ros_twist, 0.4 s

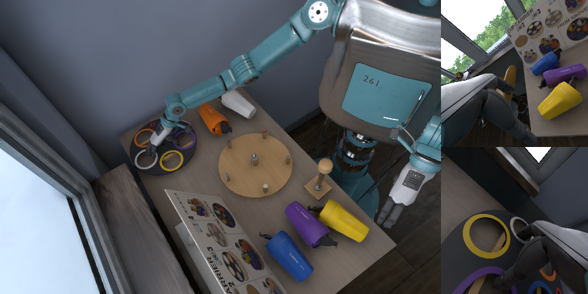R 474 -648 16, 0 0 -100, 87 -49 0, 91, tips 15 -7 124, 21 99 125, 4 99 125. L 390 129 220, -1 0 -100, -100 0 1, 96, tips 15 12 123, 21 -106 124, 4 -106 125. Base. Camera 842 -7 1015, -41 -38 -83, -53 84 -12

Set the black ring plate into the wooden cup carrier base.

right_twist: {linear: {x: 0.000, y: 0.000, z: 0.003}, angular: {x: 0.00, y: 0.00, z: 0.00}}
right_gripper: {position: 0.074}
right_thumb: {thumb_x: 0.003, thumb_y: 0.083, thumb_z: 0.004}
right_index: {index_x: -0.003, index_y: -0.054, index_z: 0.007}
right_middle: {middle_x: 0.000, middle_y: -0.024, middle_z: 0.001}
left_twist: {linear: {x: 0.000, y: 0.000, z: 0.000}, angular: {x: 0.00, y: 0.00, z: 0.00}}
left_gripper: {position: 0.096}
left_thumb: {thumb_x: 0.000, thumb_y: 0.000, thumb_z: 0.000}
left_index: {index_x: 0.000, index_y: 0.000, index_z: 0.000}
left_middle: {middle_x: 0.000, middle_y: 0.000, middle_z: 0.000}
cmd_vel: {linear: {x: 0.000, y: 0.000}, angular: {z: 0.000}}
